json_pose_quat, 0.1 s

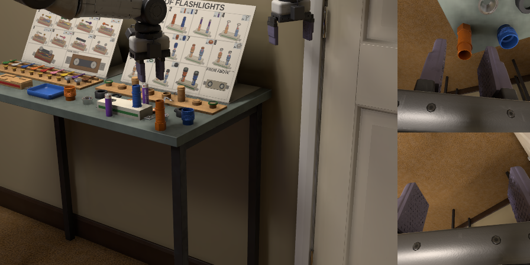R 103 -250 207, 0 -3 -100, 4 -100 3, 94. L 102 152 139, -1 0 -100, 7 -100 0, 39. Base. Camera -1505 541 609, 89 -29 -36, -31 -95 -1
{"right": {"position": [0.103, -0.250, 0.207], "rotation": [0.016, 1.000, 0.019, 0.000], "gripper": 0.094}, "left": {"position": [0.102, 0.152, 0.139], "rotation": [0.001, -0.999, -0.036, 0.004], "gripper": 0.039}, "base": [0.000, 0.000, 0.000]}

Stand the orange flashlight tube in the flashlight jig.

{"left": {"position": [0.066, 0.142, 0.122], "rotation": [-0.001, -0.999, -0.035, 0.002]}}
